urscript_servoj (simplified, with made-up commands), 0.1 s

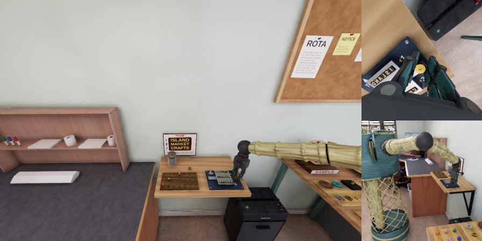R joints 132 74 26 106 -85 -65 -86, 620 -567 42, 0 1 -100, -94 -35 0, 24. Torso joints 716. Base. Camera 139 -26 729, 88 -24 -41, -26 -96 0
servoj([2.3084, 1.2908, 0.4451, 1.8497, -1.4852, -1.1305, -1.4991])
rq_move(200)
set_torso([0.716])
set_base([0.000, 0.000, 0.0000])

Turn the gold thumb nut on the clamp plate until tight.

servoj([2.3200, 1.2960, 0.4353, 1.8559, -1.4869, -1.1415, -1.0622])
rq_move(255)
set_base([0.000, 0.000, -0.0004])
